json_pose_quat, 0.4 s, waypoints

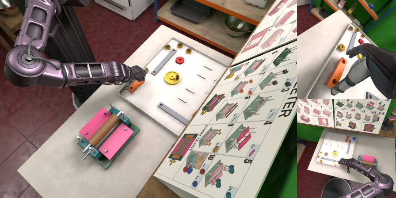R 335 -273 53, 0 0 -100, 58 81 0, 81, tips 13 -10 103, 20 89 104, 6 89 105, -8 34 56, -18 33 50. Base. Camera 489 -757 802, -10 47 -88, 99 13 -4
{"arm": {"position": [0.335, -0.273, 0.053], "rotation": [0.001, -0.306, -0.952, -0.001], "gripper": 0.081, "thumb": [0.013, -0.010, 0.103], "index": [0.020, 0.089, 0.104], "middle": [0.006, 0.089, 0.105], "ring": [-0.008, 0.034, 0.056], "little": [-0.018, 0.033, 0.050]}, "base": [0.000, 0.000, 0.000]}

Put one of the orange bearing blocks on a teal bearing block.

{"arm": {"position": [0.335, -0.274, 0.029], "thumb": [0.013, -0.011, 0.104], "little": [-0.018, 0.033, 0.049]}}
